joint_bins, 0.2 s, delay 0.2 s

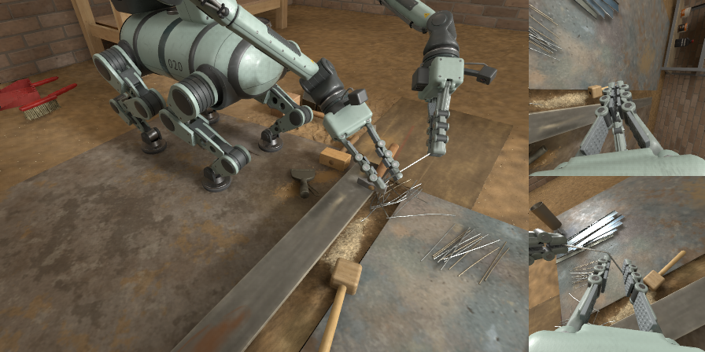R joints 56 18 -110 71 -2 -65 -31, 665 -115 266, 81 -20 -56, -48 -77 -42, 23. L joints 48 9 -56 43 -91 39 -148, 723 -44 320, 35 -68 -65, 35 -55 76, 1. Torso joints 52. Camera 789 -620 644, -51 59 -62, 77 64 -2

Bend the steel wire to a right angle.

123 126 136 125 125 128 162 38 128 128 128 128 128 128 128 0 128
